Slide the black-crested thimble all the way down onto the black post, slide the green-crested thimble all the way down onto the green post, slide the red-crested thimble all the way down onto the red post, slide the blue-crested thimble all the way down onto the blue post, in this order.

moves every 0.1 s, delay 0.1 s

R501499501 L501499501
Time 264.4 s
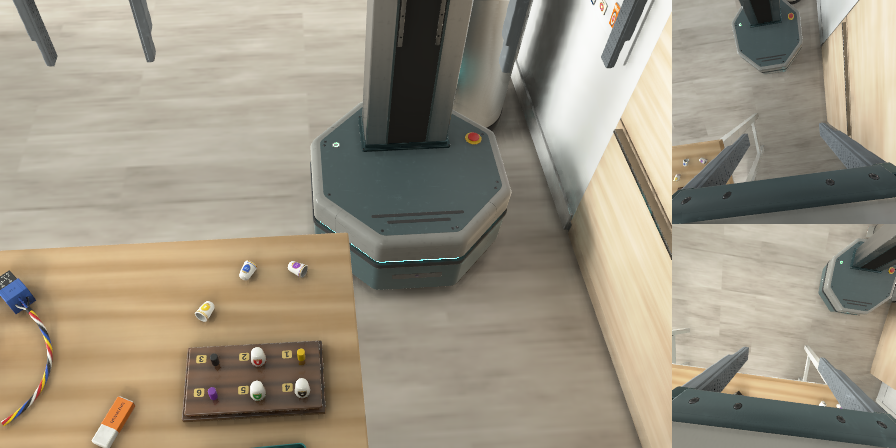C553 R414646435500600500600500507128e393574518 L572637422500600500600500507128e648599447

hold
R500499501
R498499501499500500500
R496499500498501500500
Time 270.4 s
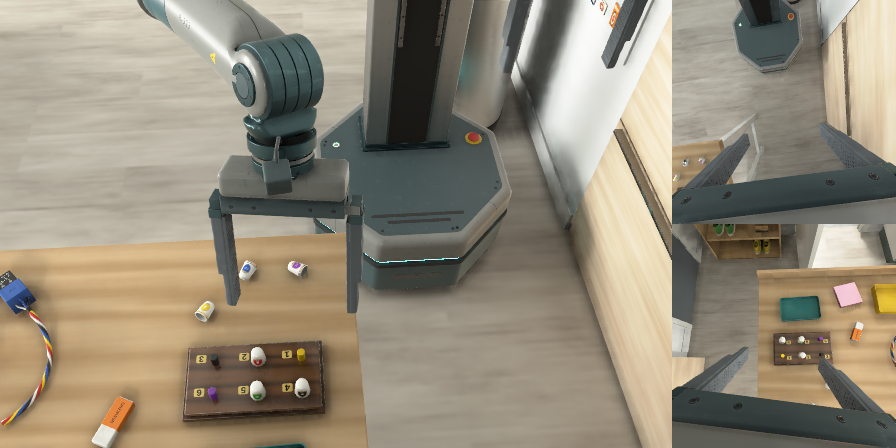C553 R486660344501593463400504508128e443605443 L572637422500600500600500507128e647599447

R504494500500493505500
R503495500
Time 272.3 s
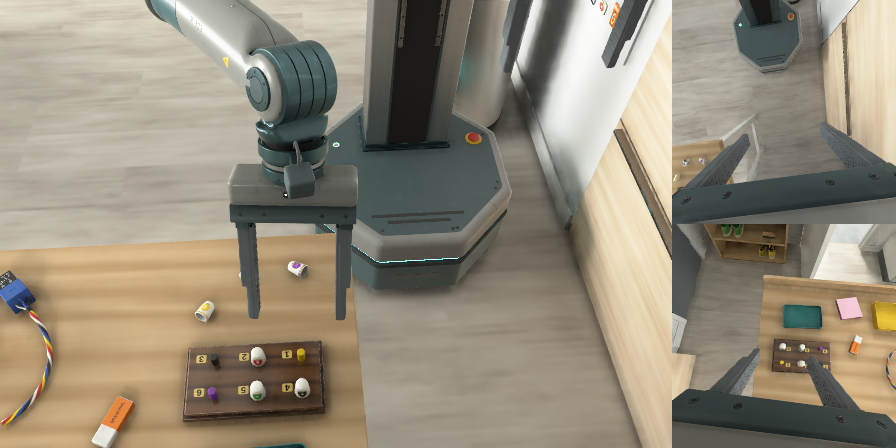C553 R487664338500590456400500501057e445608442 L572637422500600500600500507128e647599447

R502554473489500501474
R501549482492500501500
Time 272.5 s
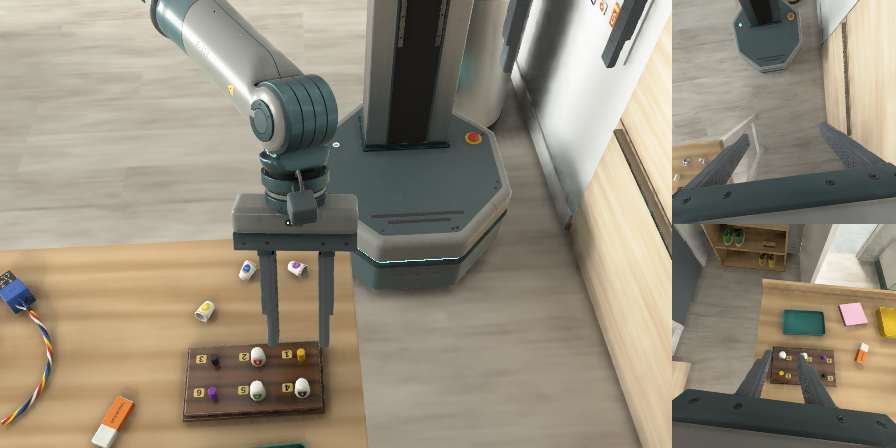C553 R488672333499587451400500501031e446612441 L572637422500600500600500507128e648599447

R501539490494500500500
R501524496
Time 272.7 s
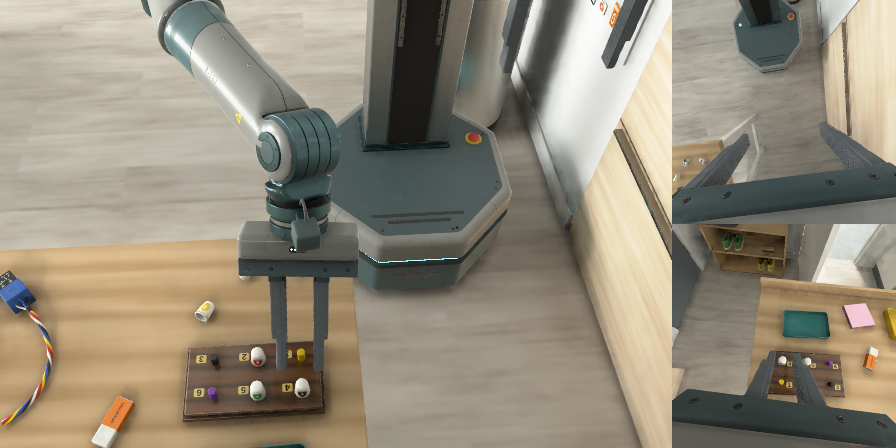C553 R488679331499586448400500501031e447616441 L572637422500600500600500507128e648599447

hold
hold
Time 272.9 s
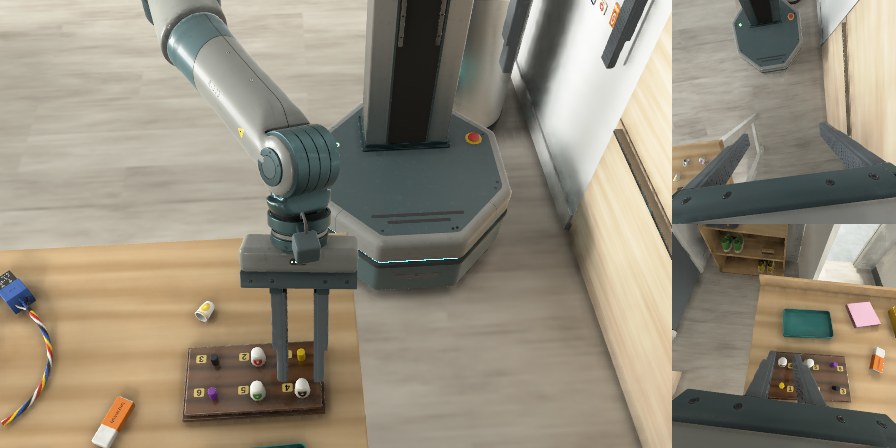C553 R488682330499585447400500501031e447618441 L572637422500600500600500507128e648599447

hold
hold
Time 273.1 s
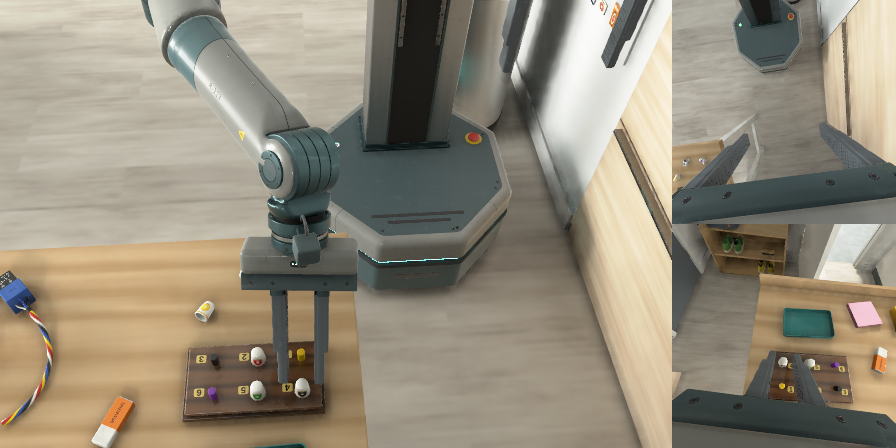C553 R488682330499585447400500501031e446619441 L572637422500600500600500507128e648599447

hold
R500504501
R500510502
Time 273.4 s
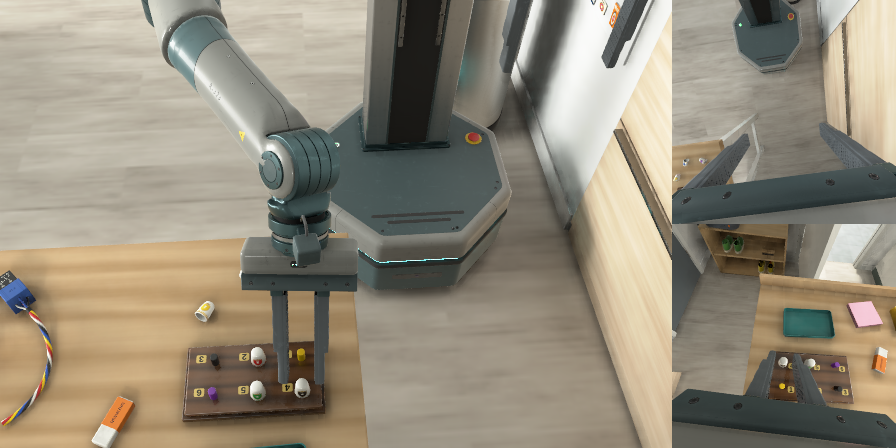C553 R488682330499585447400500501031e446619441 L572637422500600500600500507128e648599447

R500517502
R500520501
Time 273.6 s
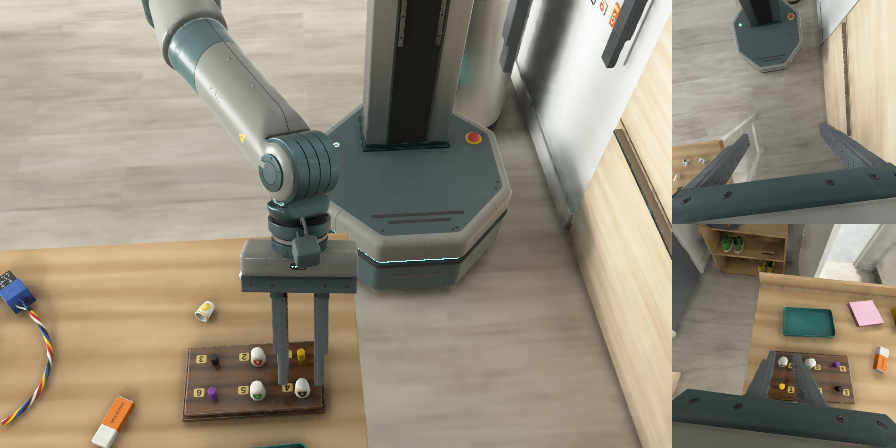C553 R488685330499585447400500501031e447620441 L572637422500600500600500507128e648599447

R501518501
R501513501
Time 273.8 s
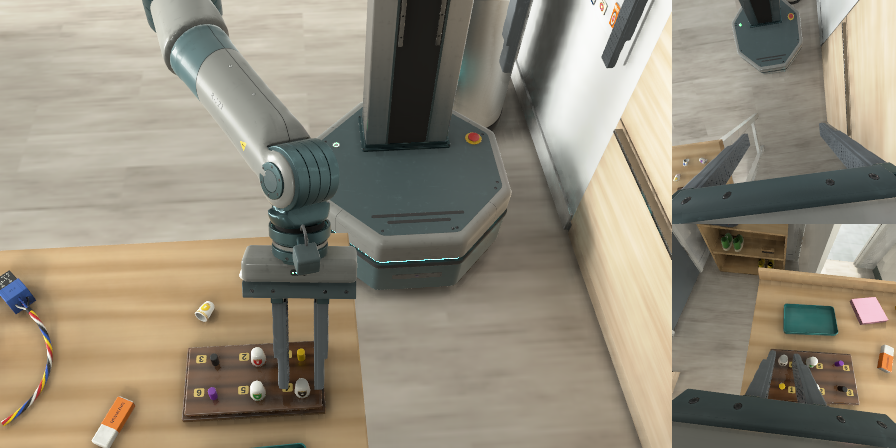C553 R488688330499585447400500501031e447622441 L572637422500600500600500507128e648599447

R501507502
R501504502
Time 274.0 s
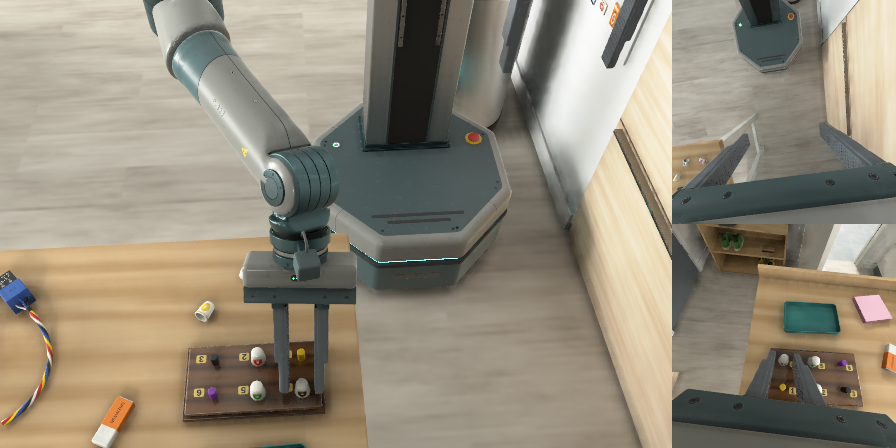C553 R488690330499585447400500501031e447623441 L572637422500600500600500507128e648599447

hold
R501500501500500500469
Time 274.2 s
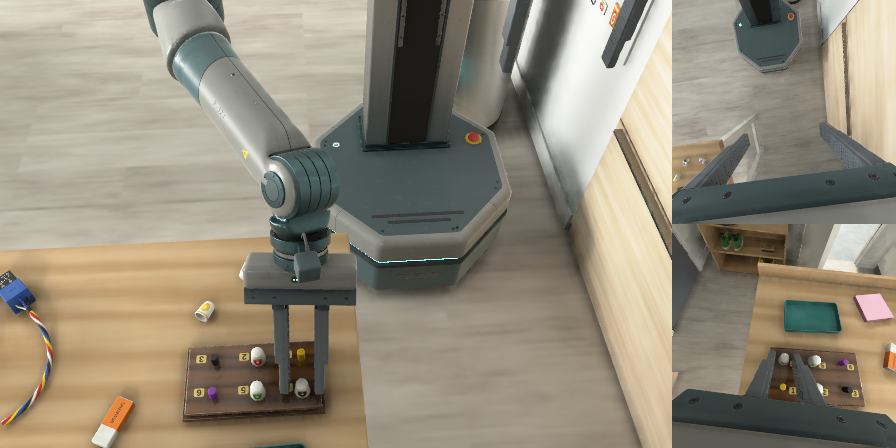C553 R488690330499585447400500501031e447623441 L572637422500600500600500507128e648599447

hold
hold
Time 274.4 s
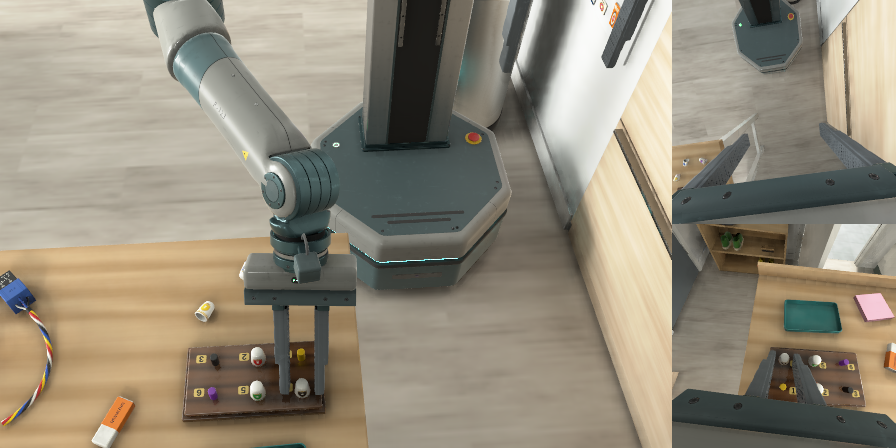C553 R488691330499585447400500501017e447623441 L572637422500600500600500507128e648599447

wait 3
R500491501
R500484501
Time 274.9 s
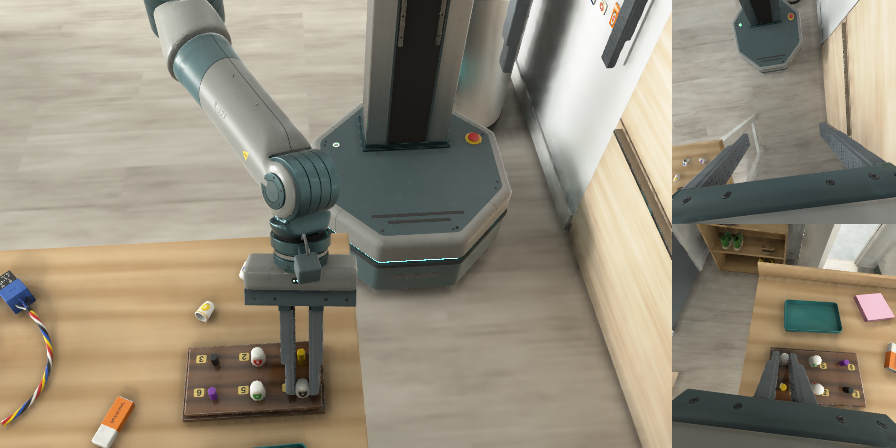C553 R488691330499585447400500501017e447623441 L572637422500600500600500507128e648599447

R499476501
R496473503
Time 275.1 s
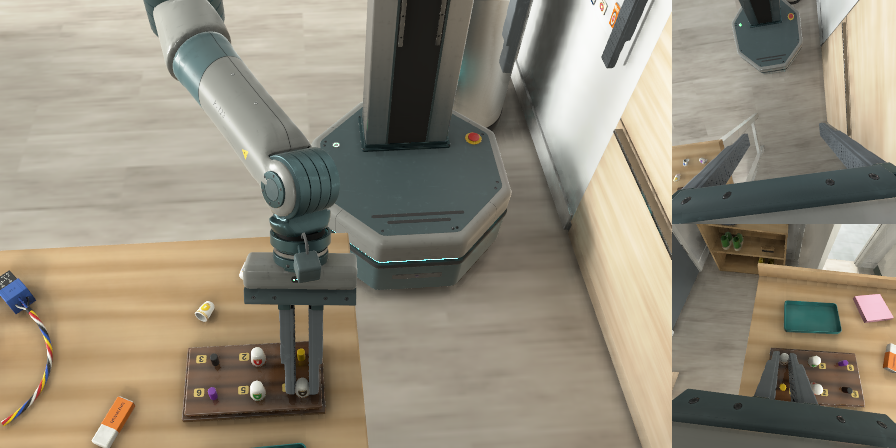C553 R488688330499585447400500501017e447622441 L572637422500600500600500507128e648599447

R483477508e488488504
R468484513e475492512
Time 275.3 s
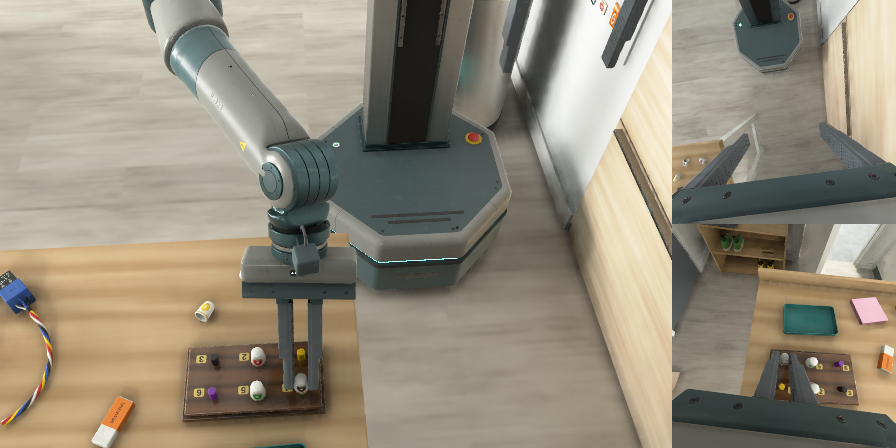C553 R487684330499585447400500501018e445620441 L572637422500600500600500507128e648599447

R452492518e464494519
R444497521
